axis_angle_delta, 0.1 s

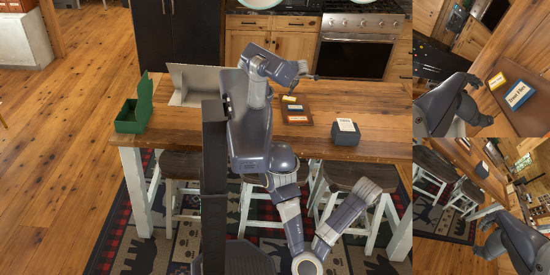R 415 -244 163, 19 -9 -98, 47 88 1, 39, tips 15 20 124, 24 74 125, 6 74 125, -10 40 66, -22 39 60. L 364 669 127, -25 8 -97, -27 -96 -1, 75, tips 15 -2 124, 24 -92 125, 6 -92 125, -10 -40 66, -22 -39 59. Base. Camera -178 -1046 1170, 3 78 -62, 100 -5 -2

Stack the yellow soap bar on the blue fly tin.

right position: 0.0 0.0 0.0; gripper: 3.9; thumb: 0.0 -0.1 0.0; middle: 0.0 0.0 0.0; ring: 0.0 0.0 0.0; little: 0.0 0.0 0.0
left position: 1.4 2.7 -0.4; rotation: 0.06 0.02 -1.00 3.0; gripper: 7.7; thumb: 0.0 0.0 0.0; index: 0.0 0.0 0.0; middle: 0.0 0.0 0.0; ring: 0.0 0.0 0.0; little: 0.0 0.0 0.0
base: 0.0 0.0 0.0
